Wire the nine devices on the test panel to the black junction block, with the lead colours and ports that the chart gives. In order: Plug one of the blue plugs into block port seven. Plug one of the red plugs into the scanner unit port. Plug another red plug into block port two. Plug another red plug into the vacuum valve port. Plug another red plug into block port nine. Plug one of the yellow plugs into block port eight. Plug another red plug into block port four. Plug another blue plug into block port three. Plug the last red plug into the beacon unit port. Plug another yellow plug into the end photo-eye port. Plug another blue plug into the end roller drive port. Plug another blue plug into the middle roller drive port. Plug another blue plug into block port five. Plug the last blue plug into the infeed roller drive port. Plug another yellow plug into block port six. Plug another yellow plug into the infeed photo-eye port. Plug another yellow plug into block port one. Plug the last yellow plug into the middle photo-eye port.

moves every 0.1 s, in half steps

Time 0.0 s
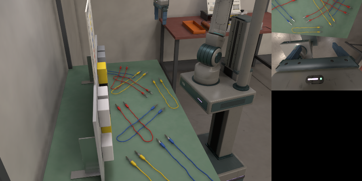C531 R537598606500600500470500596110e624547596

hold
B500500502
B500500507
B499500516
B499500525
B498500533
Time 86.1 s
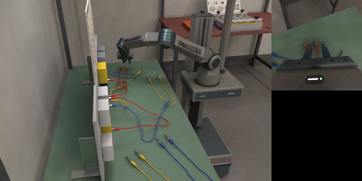C531 R482690666508582557599500487032e544616580

hold
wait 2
R500500500
hold
hold
R499518506500496500500
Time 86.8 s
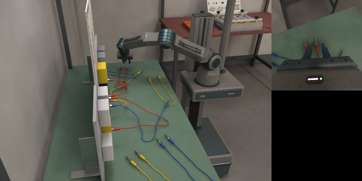C531 R481690666507582557599500487032e544616580

R497536510500492500500
R497550510500492500500
R497552507500494500500
R500542503500496500500
R500526503
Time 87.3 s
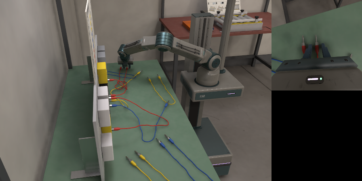C531 R481702669504582557600500493032e541620580

R500514500
R500512500
hold
hold
R500506500500500500468
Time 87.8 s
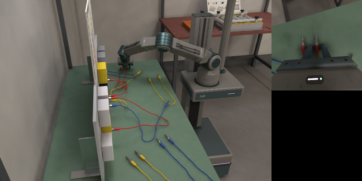C531 R481703669504582557600500493032e540621581

hold
hold
hold
hold
hold
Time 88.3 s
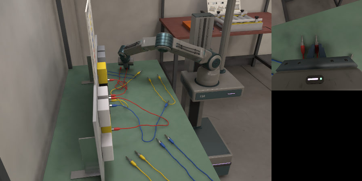C531 R481703669505582558600499493013e540621580

hold
hold
hold
hold
hold
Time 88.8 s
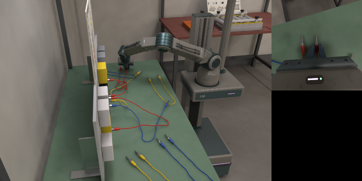C531 R481703669505582558600499493013e540621580

hold
R496502498498498501500
R496484481500490503500
R497464458500478503500
R498450422501464502500
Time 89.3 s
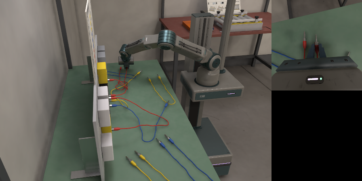C531 R481699663497582557600501504013e544617578

R498452395500454500500
R497458379500450500500
R497460376500450500500
R496464375500450500500
R496464372500450500500
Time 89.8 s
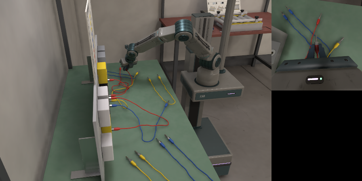C531 R479688630472581551588501548013e564600566

R496462372500452500500
R495462373500452500500
R495462373500452500500
R495460373500452500500
R496458372500452500500
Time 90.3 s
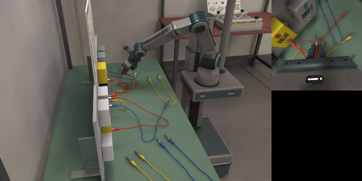C531 R478678600454581536562500578013e582589564

R495458373500452500500
R495460373500452500500
R494460371498452501500
R492460370498452501500
R494464371498452501500
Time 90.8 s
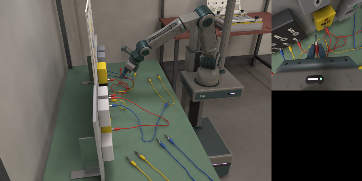C531 R476667563443581511519500598013e590583568

R492478370500450500500
R490494377501450502500
R488520412498462501500
R491538450498478501500
R494530482
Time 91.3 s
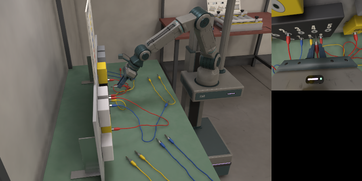C531 R473670539442581492486500599013e585585569

R499512496500498500500
hold
R501500502
hold
hold
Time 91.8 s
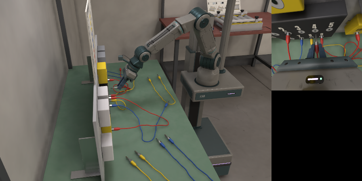C531 R473670539442581492486500599013e584585569

hold
hold
hold
hold
hold
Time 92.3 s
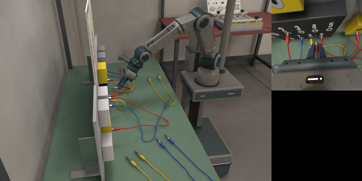C531 R473670539442581492486500599013e584585569

R493498497499498498500
R486496495500498497500
R481496494500500497500
R478498494
R475498496
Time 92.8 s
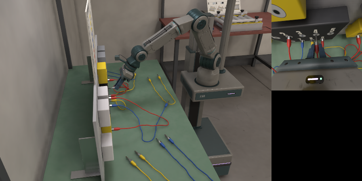C531 R469670538443582492486500599013e581587569

R472500498
R470500497
R468500496
R469500495
R466500495
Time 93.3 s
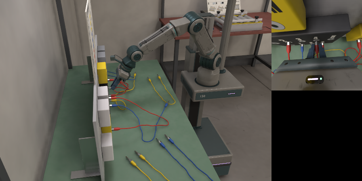C531 R464670537444583492486500599013e576591568

R469500495
hold
hold
R494500499
R503500500
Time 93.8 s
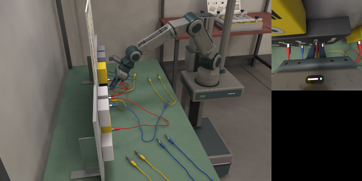C531 R462670537444582492486500599013e575591568

R504500502
R506500501
R504500502
hold
R501498502500500500500
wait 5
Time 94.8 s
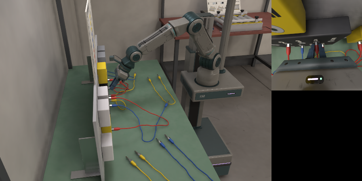C531 R462670537443582491485501599013e575591568

hold
hold
R500500500500500500519
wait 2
R502500499
hold
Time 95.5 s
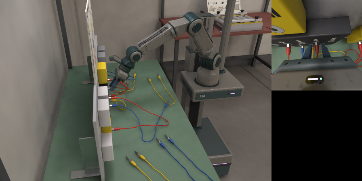C531 R462670537443582491485501599032e575591568

R511490512
R528478532503502500500
R534472564503504500500
R530478597500506500500
R518490620500508500500
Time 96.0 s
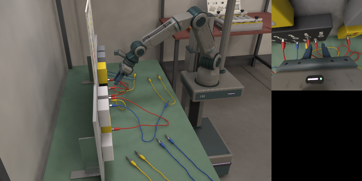C531 R468665549442582493488500599032e582584575

R509496629500508500500
R502502626500506500500
R495504627500506500500
R491508625500508500500
R487512623501508502500
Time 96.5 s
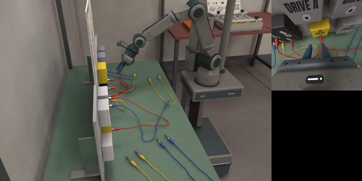C531 R469666583442581497494500600032e582578591

R481514624501508502500
R477514625500510500503
R473516623500510500500
R469518621500510500500
R463520620500510500500
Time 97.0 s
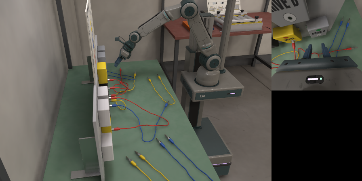C531 R464670613441581501502500600032e575580604

R458524619500512500500
R450526615500514500500
R442528611500514500500
R432530604500514500500
R422534593500516500500
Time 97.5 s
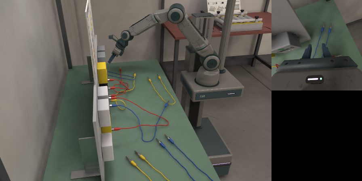C531 R450677647443581508514500599035e559591616

R411538574500520500500
R399544551500520500500
R409542524500518500500
R431538503502514499500
R461524494501508502500
